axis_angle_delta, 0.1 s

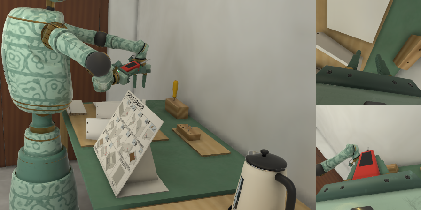R 411 -177 321, 84 50 21, 54 -77 -34, 42. L 521 8 185, 1 -1 -100, 100 9 1, 44. Base. Camera -135 -1800 644, 38 88 -28, 92 -38 7

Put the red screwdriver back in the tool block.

right position: 0.0 0.1 0.1; rotation: 0.01 -0.96 -0.27 0.1; gripper: 3.2
left position: 0.0 0.0 0.0
base: 0.5 -0.6 7.1
